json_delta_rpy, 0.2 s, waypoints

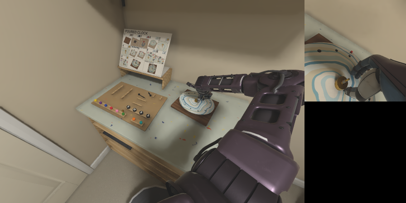R 355 -600 64, -1 -2 -100, 6 -100 2, 28, tips 13 19 104, 21 59 106, 5 60 106, -9 33 55, -18 33 49. Base. Head -34 44. Camera 118 -50 529, 60 -40 -69, -56 -83 0

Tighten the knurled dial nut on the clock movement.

{"arm": {"position": {"x": 0.1, "y": -0.2, "z": -0.2}, "grip": 0.51, "thumb": {"thumb_x": -0.3, "thumb_y": -7.4, "thumb_z": -0.1}, "index": {"index_x": -1.2, "index_y": 6.2, "index_z": -0.8}, "middle": {"middle_x": 0.0, "middle_y": 5.1, "middle_z": -0.3}, "ring": {"ring_x": 0.0, "ring_y": 0.3, "ring_z": 0.8}, "little": {"little_x": 0.1, "little_y": 0.0, "little_z": 0.4}}}
